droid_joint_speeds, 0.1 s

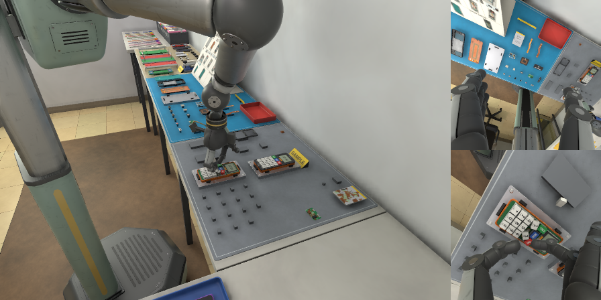R joints 80 75 -122 127 -56 -26 112, 299 -347 49, 1 0 -100, 92 39 1, 15, tips 0 -18 129, 23 102 130, 0 16 131, -23 97 134. L joints 130 4 -125 74 -72 47 -115, 595 52 430, 0 0 -100, 0 -100 0, 126, tips 0 76 145, 23 -74 147, 0 -74 147, -23 -74 147. Torso joints 882. Base. Camera -113 -866 557, 54 63 -56, 76 -65 0

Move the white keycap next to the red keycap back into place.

[-0.09, -0.06, -0.01, -0.09, 0.10, -0.01, 0.03, 0.88, 0.000, 0.000, 0.000, 0.000, 0.000, 0.000, 0.000, 0.000, 0.000, 0.000, 0.000, 0.000, 0.00, 0.01, 0.00, 0.01, 0.00, 0.00, 0.00, 0.00, 0.000, 0.000, 0.000, 0.000, 0.000, 0.000, 0.000, 0.000, 0.000, 0.000, 0.000, 0.000, 0.000, 0.000, 0.000, 0.00]
